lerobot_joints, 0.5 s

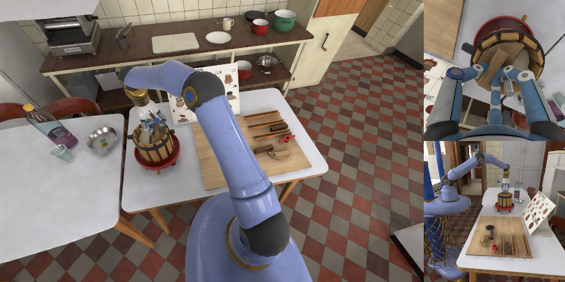R joints -13 51 31 67 -28 71 -43, 567 265 225, -1 -6 -100, 5 100 -6, 11, tips 0 -21 147, 7 7 144, -6 7 144. Torso joints 579. Base. Head -13 54. Camera 11 135 833, 57 -13 -81, -22 -97 0
{"j1.pos": -12.6, "j2.pos": 51.2, "j3.pos": 30.6, "j4.pos": 67.1, "j5.pos": -27.5, "j6.pos": 71.1, "j7.pos": -43.2, "grip.pos": 8, "thumb_x.pos": 0.0, "thumb_y.pos": -21.3, "thumb_z.pos": 146.5, "index_x.pos": 6.5, "index_y.pos": 7.4, "index_z.pos": 143.5, "middle_x.pos": -6.2, "middle_y.pos": 7.5, "middle_z.pos": 143.8, "t1.pos": 579.1, "forward.pos": 0.0, "left.pos": 0.0, "turn_left.pos": 0.0, "pan.pos": -12.9, "tilt.pos": 54.3}

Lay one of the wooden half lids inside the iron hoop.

{"j1.pos": -12.8, "j2.pos": 53.0, "j3.pos": 29.8, "j4.pos": 68.8, "j5.pos": -28.2, "j6.pos": 67.7, "j7.pos": -42.4, "grip.pos": 0, "thumb_x.pos": 0.0, "thumb_y.pos": -6.9, "thumb_z.pos": 140.6, "index_x.pos": -1.9, "index_y.pos": -1.3, "index_z.pos": 137.5, "middle_x.pos": 2.2, "middle_y.pos": -1.7, "middle_z.pos": 137.6, "t1.pos": 579.1, "forward.pos": 0.0, "left.pos": 0.0, "turn_left.pos": 0.0, "pan.pos": -12.9, "tilt.pos": 54.3}
